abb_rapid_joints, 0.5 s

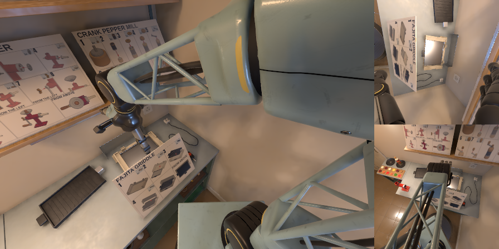R joints -24 -6 27 120 1 40 5, 399 435 483, 29 31 -91, 62 66 43, 152, tips 0 -120 156, 30 118 160, 0 117 161, -30 118 160. Torso joints 609. Base. Camera 20 201 902, 69 -2 -72, -3 -100 0
MoveAbsJ [-24.2,-5.8,27.3,120.2,0.8,39.8,4.9], vmax, fine, tool0;
g_MoveTo 152.3;
Set_thumb [0.0,-119.7,156.0];
Set_index [30.3,118.0,160.4];
Set_middle [0.0,117.5,160.6];
Set_ring [-30.3,118.3,160.1];
Set_torso [609.4];
Set_base [0.0,0.0,0.0];

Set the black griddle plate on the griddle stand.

MoveAbsJ [-23.5,-5.8,28.0,120.0,0.9,40.0,4.9], vmax, fine, tool0;
Set_thumb [0.0,-119.4,156.6];
Set_index [30.3,117.6,161.0];
Set_middle [0.0,118.5,159.7];
Set_ring [-30.3,118.1,160.6];
Set_torso [557.9];
